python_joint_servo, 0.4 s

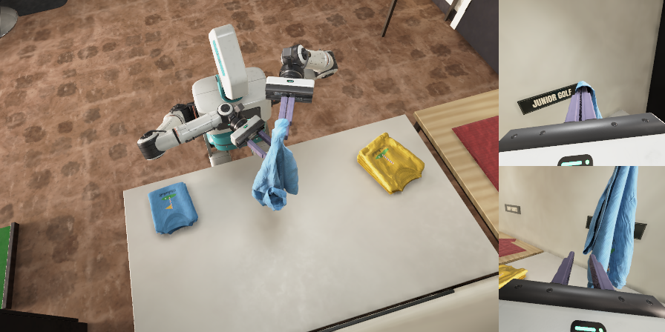R joints 123 24 -80 123 -137 73 87, 470 72 389, 87 48 -7, 48 -88 0, 38. L joints 150 23 -94 62 98 -53 -150, 565 61 660, 91 -42 -8, -42 -91 0, 2. Torso joints 201. Base. Camera 1013 -99 1344, -49 7 -87, 26 96 -7
right.servo_j([2.146, 0.418, -1.403, 2.144, -2.398, 1.282, 1.512])
right.gripper.move(0.038)
left.servo_j([2.627, 0.400, -1.642, 1.089, 1.710, -0.924, -2.622])
left.gripper.move(0.002)
torso.move(0.201)
base.move(0.000, 0.000, 0.000)

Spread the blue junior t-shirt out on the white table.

right.servo_j([2.156, 0.399, -1.401, 2.127, -2.394, 1.304, 1.516])
left.gripper.move(0.001)
